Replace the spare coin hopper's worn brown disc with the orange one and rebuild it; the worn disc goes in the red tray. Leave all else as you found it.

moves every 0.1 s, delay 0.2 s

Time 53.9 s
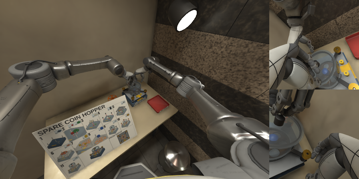C544 R511636419499600500404499528037t514524634i525578636m506577635r489578631e575583337 L493620385500600499440500420010t516462635i525436635m506436635r489436631e408551317 E490544

hold
R494500478i500499500
R485500460 Lt500501500i499499500
R470502469i501495500
R465501497i501491499
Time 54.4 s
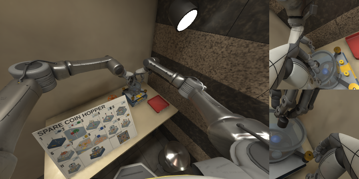C544 R508636411499600501404499529043t514524634i524584636m505582636r489578631e581586333 L493620384500600499440499420011t516463635i525436635m506436635r489436631e408551317 E490544

R477500525i501499500 Li500500501
R501501537i501500500
R526499526
R537500502t501508499i500501500
R524500474t500502500 Li501499500
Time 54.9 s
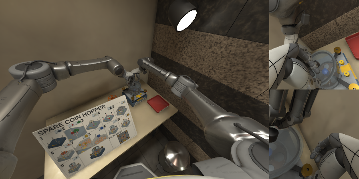C544 R502636419499600500404500528040t514521634i525577635m506577635r489578631e568583338 L493620385501600500440500420011t516463634i524437636m506436635r489436631e408552318 E490544

R498499460e537515486
R473501472t500499500i501492499
R464502498i500491499
R477501525i500498500m501496499 Lt500499500
R501501537m500499500 Li500499500
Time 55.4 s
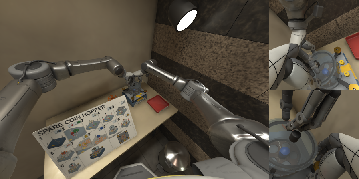C544 R502636409499600501404499528038t514524634i525578635m506579636r489578631e581587334 L493620385500600500440500420010t516463634i525437635m506436635r489436631e407551317 E490544

R526499526t501508500i500501501 Lt500500501
R536500503t501508500m500501500
R525500475t500502500
R499499460 Lt500500501
R474501472t500499500i501492499
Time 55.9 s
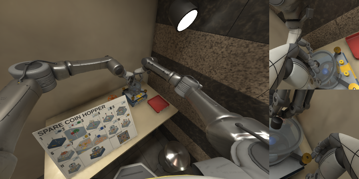C544 R509636418500600500404499528038t514525634i525580636m506577635r489578631e573583337 L493620385500600500440500420010t516462634i525436635m506436635r489436631e408551317 E490544

R464502498i500492498m501493499
R476501526i500499499m500495499 Li500501500
R500501538m500499500
R526499527 Lt500502500
R537501502t501509499e525498497
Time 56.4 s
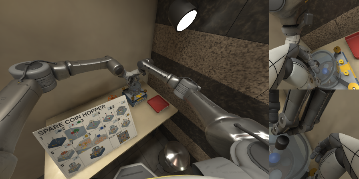C544 R500636416500600500404500528045t513515635i525576635m506577635r489578631e572586337 L493620385500600500440500420008t517461635i525436635m506436635r489436631e408551318 E490544

R525500475t500502499 Lt500502500
R499499460
R473501472t500499500
R464502499i499492500m501493499 Li500498500
R476501526i500499500m500496499
